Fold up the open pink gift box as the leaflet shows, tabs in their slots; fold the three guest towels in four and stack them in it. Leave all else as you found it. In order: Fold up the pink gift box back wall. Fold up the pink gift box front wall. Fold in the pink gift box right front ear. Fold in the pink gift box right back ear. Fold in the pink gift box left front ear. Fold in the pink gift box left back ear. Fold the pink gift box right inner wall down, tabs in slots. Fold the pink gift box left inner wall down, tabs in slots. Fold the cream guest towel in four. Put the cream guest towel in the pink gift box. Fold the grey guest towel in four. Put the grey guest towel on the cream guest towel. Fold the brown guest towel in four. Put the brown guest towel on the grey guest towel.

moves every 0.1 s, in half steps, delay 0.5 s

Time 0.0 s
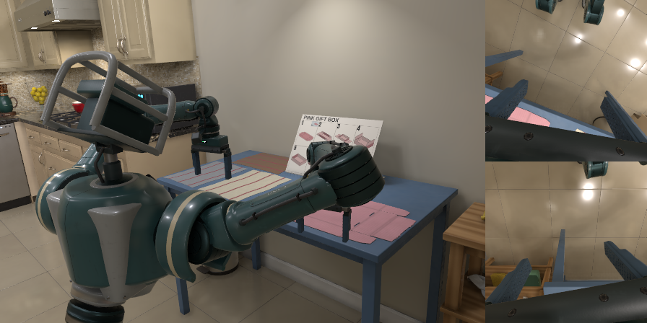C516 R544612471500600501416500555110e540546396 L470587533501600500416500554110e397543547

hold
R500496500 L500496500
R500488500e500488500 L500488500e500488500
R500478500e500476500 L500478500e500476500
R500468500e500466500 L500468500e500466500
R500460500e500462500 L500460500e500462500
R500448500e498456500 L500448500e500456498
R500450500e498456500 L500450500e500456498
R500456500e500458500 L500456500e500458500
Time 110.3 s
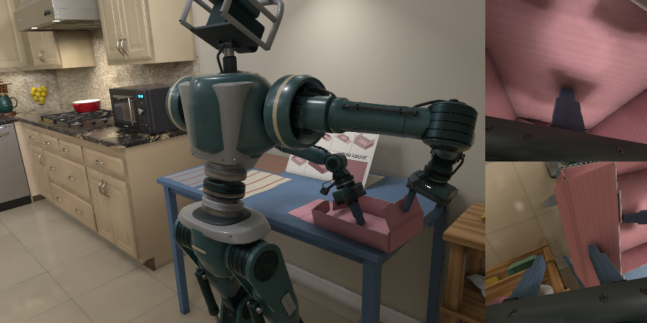C516 R619618501482596523440471574064e596536427 L589638536531588464577499564000e512569594

R487506520
R485516522
R485520520500500500496
R487524520
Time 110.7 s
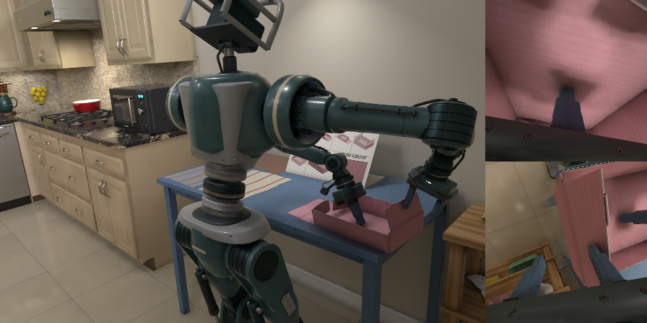C516 R618614501482596523439471574064e595535426 L589638536531588464577499564000e512569594

R490526517500500502491
R490528515
R492530511500500500492
R495528509498500498500
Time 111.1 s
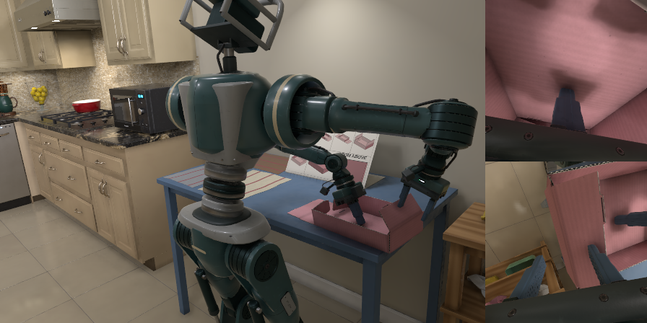C516 R615616505482596523439471574063e597536428 L589638536531588464577499564000e512569594

R497524506494500497500
R497522504489500494500
R500524500485500490497
R502524500485500488500
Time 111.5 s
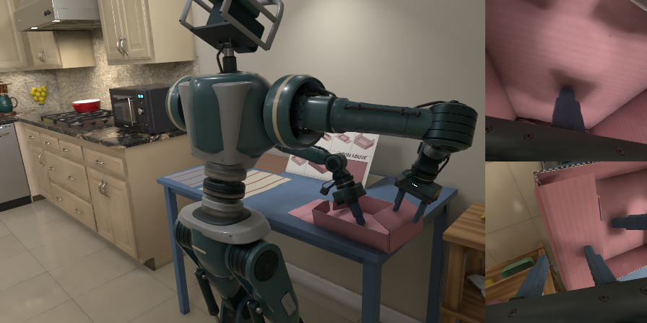C516 R612621509481595523439470574047e599537431 L589638536531588464577499564000e512569594

R502524498485500488496
R503524496485500488500
R503524496485500490495
R503524496487500492500
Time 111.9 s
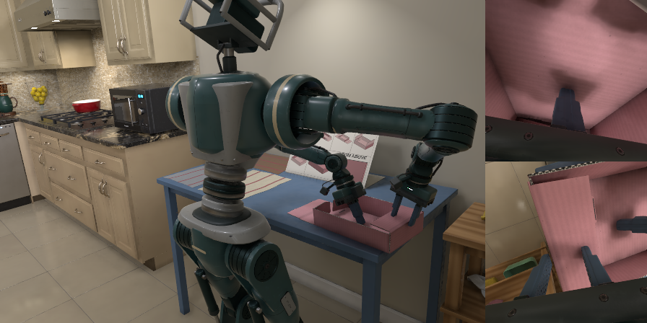C516 R611624509486597517438478575044e601538435 L589638536531588464577499564000e512569594

R502522498491500495500
R502518498
R502514498498500500500
hold
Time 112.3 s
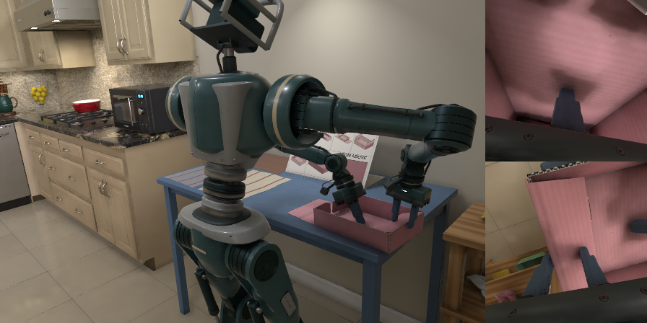C516 R612627509495600507437491577038e603540438 L589638536531588464577499564000e512569594

hold
R503514496498500500494
R503520496496500497490
R503524494494500497500
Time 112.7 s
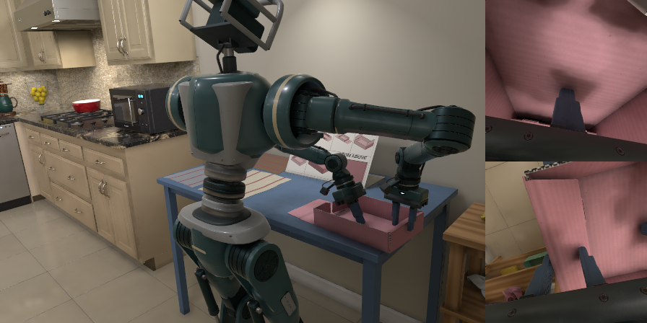C516 R612629509498600503437496577037e604541441 L589638536531588464577499564000e512569594

R500526498496500499490
R501524496
R500520498500500502494
R501518496
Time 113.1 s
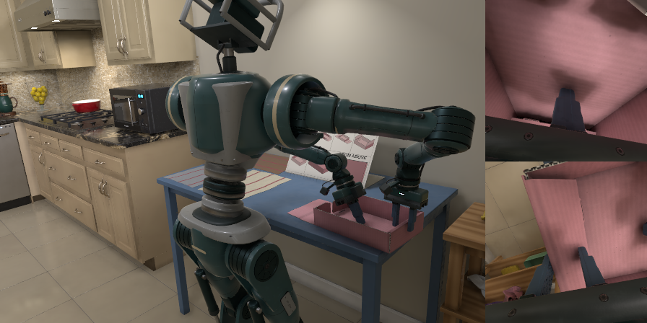C516 R613630508500600501437499577029e604541441 L589638536531588464577499564000e512569594

R503520494500500500490
R505520495
R505522493498500500490
R507522491
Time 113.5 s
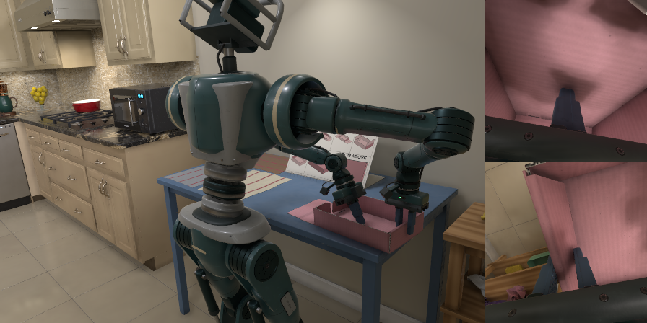C516 R613632508500600500437500577023e604542442 L589638536531588464577499564000e512569594

R508522489
R508524487
R510524487
hold
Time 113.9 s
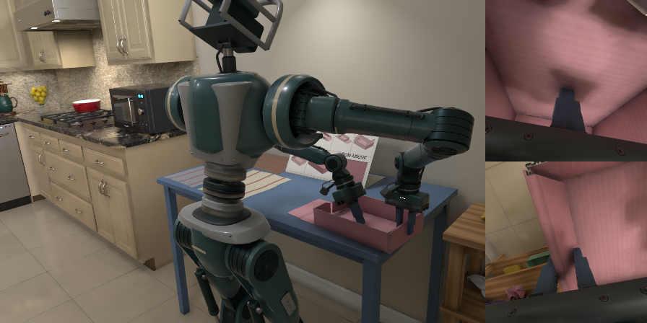C516 R613632508500600501436499577022e604542442 L589638536531588464577499564000e512569594

hold
hold
hold
hold
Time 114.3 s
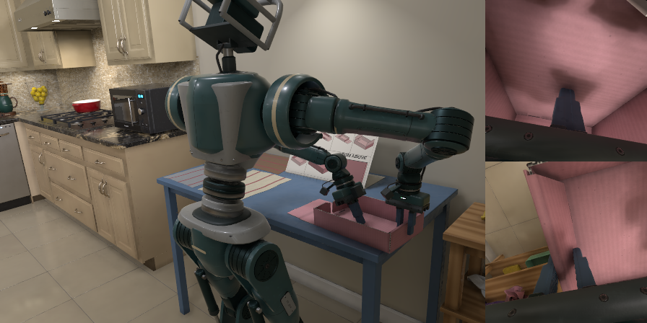C516 R613632507499600502436498577022e604542441 L590638536531588464577499564000e512569594

R508518487
R508514487
R508508489
R508504489e503492504
R508498489
R507494491
hold
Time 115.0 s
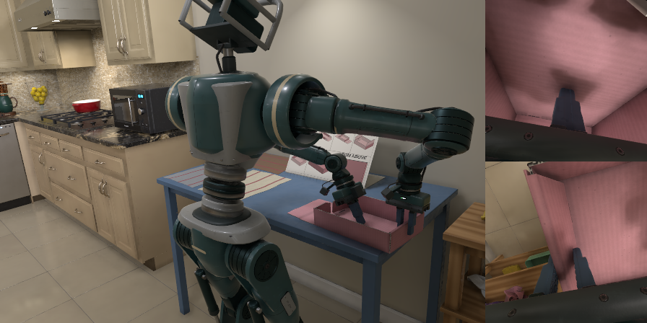C516 R613632507499600502436498577021e604542441 L590638536531588464577499564000e512569594

hold
R504496497496500499490
hold
hold
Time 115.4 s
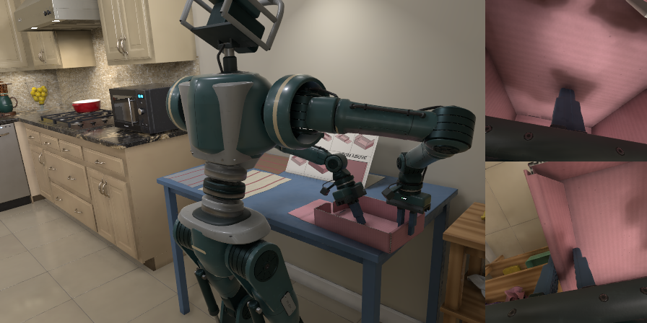C516 R614632507499600502437498577021e604540441 L590638535531588463577499563000e513569594

hold
hold
hold
R500502502496500497510
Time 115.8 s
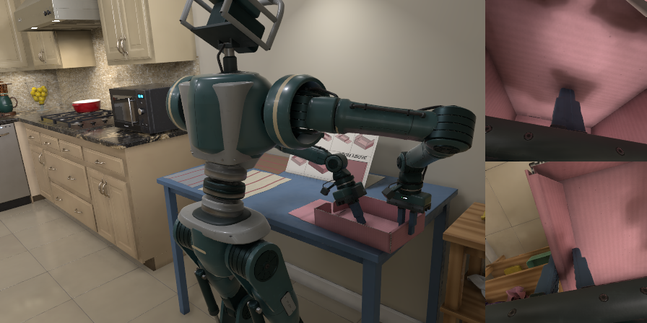C516 R614631506499600502437498578019e604540441 L590638535531588463577499563000e513569594

R497508508496500497518 L495522505
R494516511
R495526507
R497526504
R498520500
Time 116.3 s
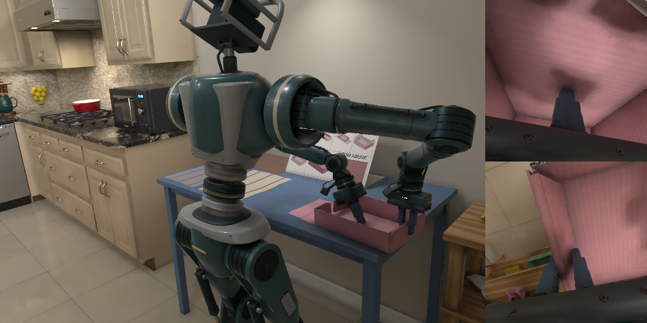C516 R614631506499600501437498578019e604540441 L590638535531588463577499563000e512569594

R500518498
R502516498500500500490
R504508499500500500481
R506502497500500502490
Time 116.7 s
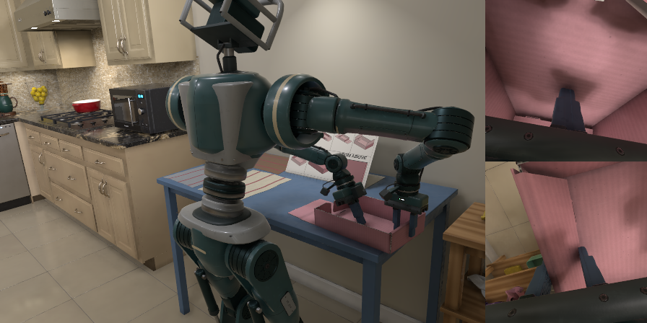C516 R613635508500600500437500578037e605542444 L590638535531588463577499563000e512569594

R504498497504500503490
R507498493506500503490
R507496493503500504490
R507498495502500502490
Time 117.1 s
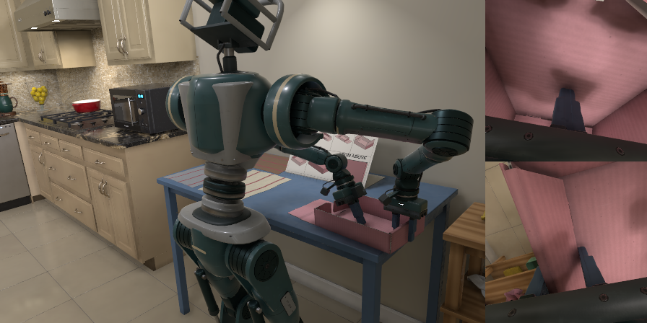C516 R613638507500600500437500578030e605543444 L590638535531588463577499563000e512569594

R507498495502500502490
R506496497504500503492
R504496499502500500493
R504498499500500500494
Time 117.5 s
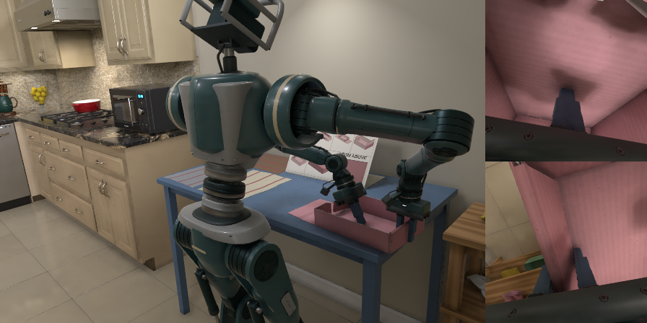C516 R614637507498600504437496578020e604542442 L590638535531588463577499563000e512569594

R504498499500500500494
R502498498502500500494
hold
hold
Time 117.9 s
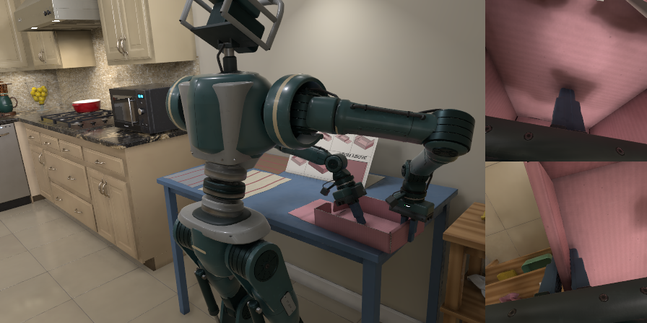C516 R614637506496600505437493577012e604542441 L590638535531588463577499563000e512569594

R504496499500500500500
R504496499498500498500
R504496497497500496500
R504496497495500495500
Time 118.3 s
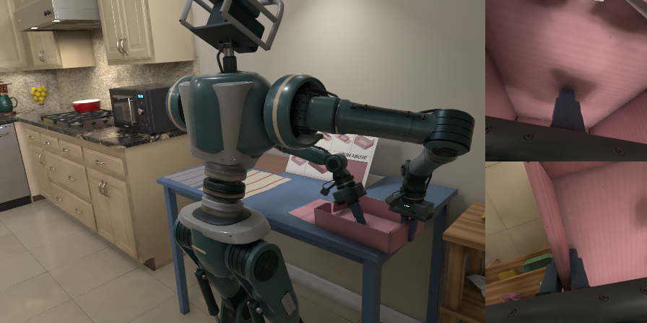C516 R614637506496600504437494577012e604542441 L590638535531588463577499563000e512569594

R506496497495500495500
R504496497496500497500
hold
R504496497496500497495
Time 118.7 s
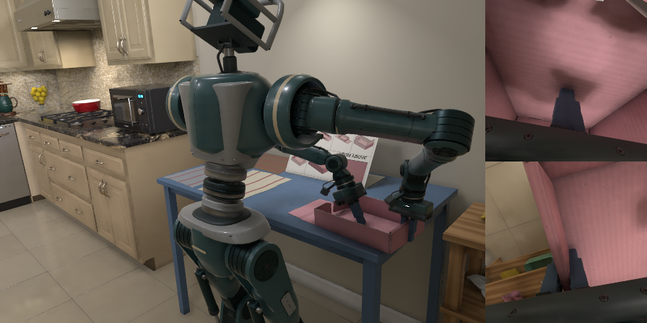C516 R614637506498600502437497578010e604542442 L590638535531588463577499563000e512569594

hold
hold
hold
hold
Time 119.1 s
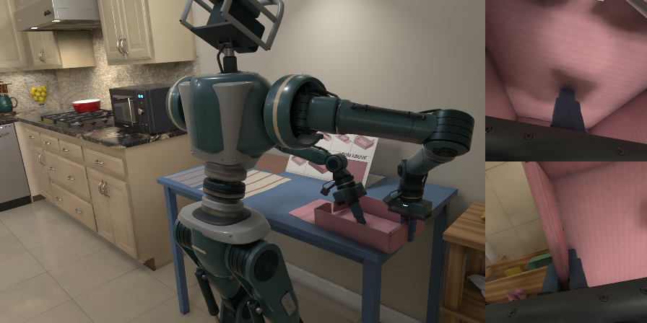C516 R615637505500600500437500578009e604543443 L590638535531588463577499563000e512569594

R504500499
R504504499
R504508499
R504512499
R504516499
R504520499
R504524499
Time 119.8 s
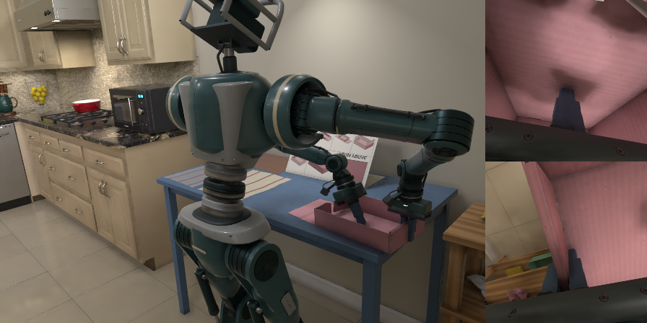C516 R615637505500600499437501578009e604543443 L590638535531588463577499563000e512569594

R504526499
hold
R502524498
hold
hold
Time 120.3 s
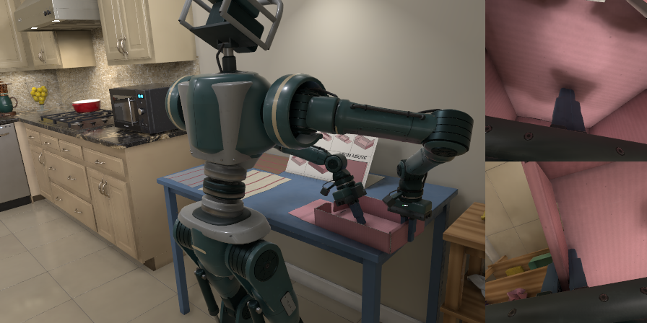C516 R615638505500600500437501578010e604543443 L590638535532587463577499563000e512569594

R502518498498498500510
R502514498498498500508
R500510498498500502500
R497506504500500502506
R495502505
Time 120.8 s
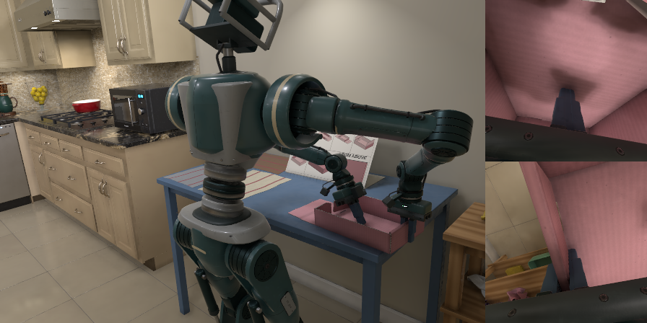C516 R615638505501600500437501578009e604543443 L590638535532587463577499563000e512569594

R495498505502500502500
R499484504
R502474500
R502482500
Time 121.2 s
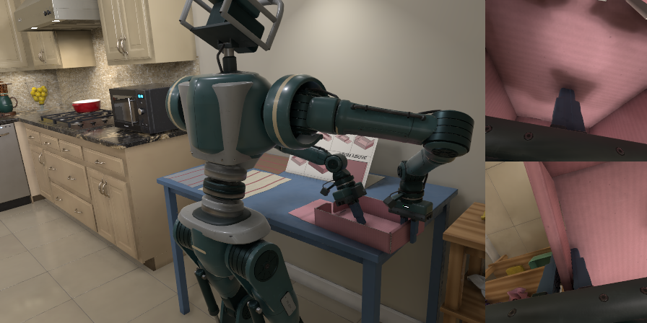C516 R615638505501600499437501578021e604543443 L590638535531588463577499563000e512569594

hold
hold
R502474500
R502448500
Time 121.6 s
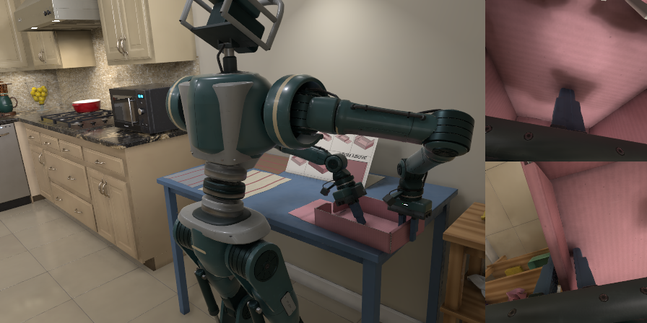C516 R615635506500600500437500578022e604542442 L590638535531588463577499563000e512569594

R502436500
R502442500498500500493
R500466500491500495500
R500490502481500487487
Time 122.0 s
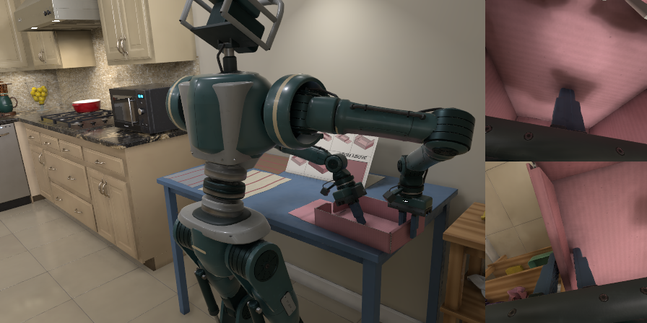C516 R615632505500600500437500578022e603541440 L590638535531588463577499563000e512569594

R501502504478500483500e521498539
R502502502478500481492
R502500502478500481500
R500502502480500485500
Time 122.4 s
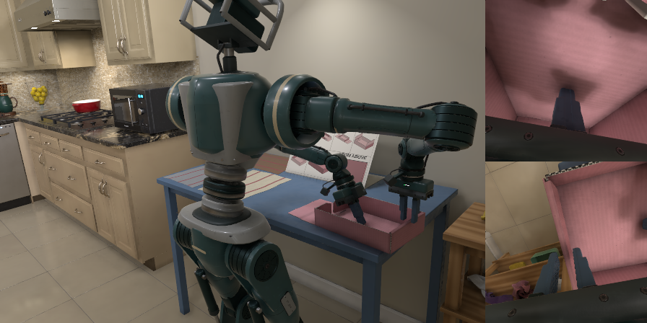C516 R615620505503600496437505577011e602538438 L590638535531588463577499563000e512569594

R500508502487500490500
R502514500494500497500
R502516498
R500514500
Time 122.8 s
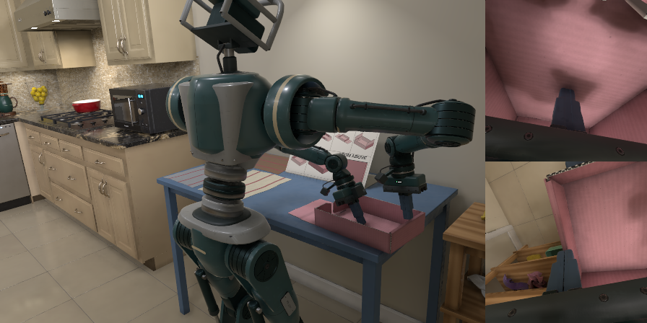C516 R614620506517597480439526575000e606538446 L590638535531588463577499563000e512569594

R500514500
R502518500
R502522498
R502524498
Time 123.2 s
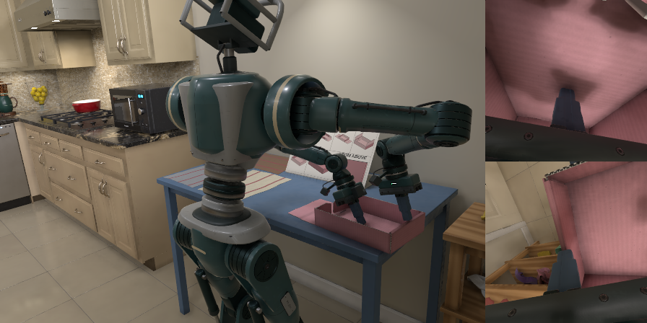C516 R614622506520595476440531574000e608540450 L590638535531588463577499563000e512569594

hold
hold
hold
hold
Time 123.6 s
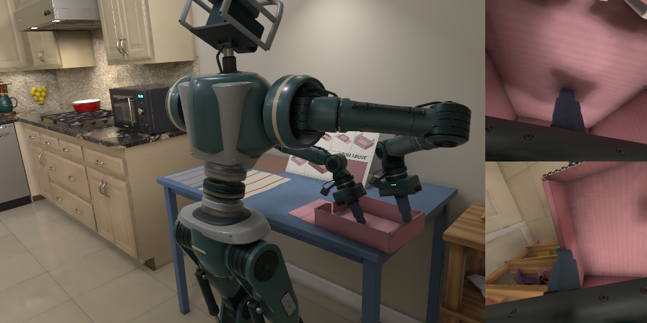C516 R614622506520595476440531574000e608540451 L590638535531587463577499563000e512569594

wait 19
R502512498
R502502498
R502490498
R502482500500496502510
R505486507501484504506
R508496513501470506504
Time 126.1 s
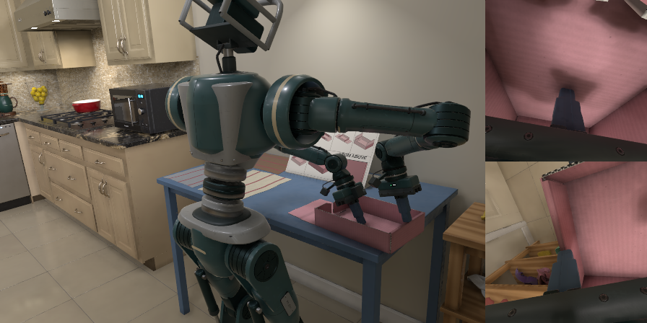C516 R614622506520595476440531574000e608540451 L590638535531588463577499563000e512569594

R510500517501464508500
R510500517501462510504
R508500515501462510500
R510500515501462508500
